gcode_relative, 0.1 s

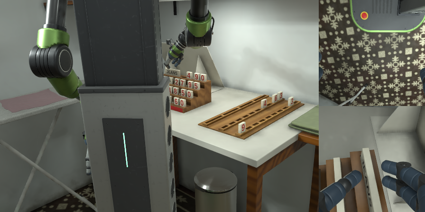R 709 -6 1033, 59 33 -73, 70 -67 26, 26, tips 0 -22 146, 12 21 147, -12 21 146. L 92 221 773, 2 -1 -100, -100 9 -3, 126, tips 0 75 145, 12 -74 147, -12 -74 147. Base. Camera -996 -288 1398, 92 20 -33, 19 -98 -7

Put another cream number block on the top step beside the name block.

T1 G91 G1 X-0.2 Y-0.2 Z9.5 A1.8 B-2.5 C0.0 S25.6
T2 G91 G1 X-0.1 Y-0.3 Z0.1
